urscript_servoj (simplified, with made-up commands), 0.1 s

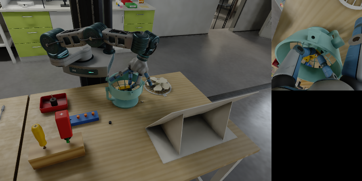R joints 25 -100 64 34 -65 102 117, 299 359 107, 13 -27 -95, 91 42 0, 14, tips 0 -17 158, 124 0 138, 0 16 158, -123 0 139. Torso joints 565. Base. Camera 1036 395 654, -78 -1 -62, -7 99 8
servoj([0.4286, -1.7531, 1.1252, 0.5968, -1.1431, 1.7801, 2.0499])
rq_move(233)
set_thumb([0.000, -0.017, 0.158])
set_index([0.124, 0.000, 0.138])
set_middle([0.000, 0.016, 0.158])
set_ring([-0.123, 0.000, 0.139])
set_torso([0.565])
set_base([0.000, 0.000, 0.0000])

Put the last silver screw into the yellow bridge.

servoj([0.4150, -1.7417, 1.0738, 0.6434, -1.1203, 1.7819, 2.0287])
rq_move(232)
set_thumb([0.000, -0.016, 0.158])
set_index([0.123, 0.000, 0.139])
set_middle([0.000, 0.016, 0.157])
set_base([0.000, 0.000, -0.0001])
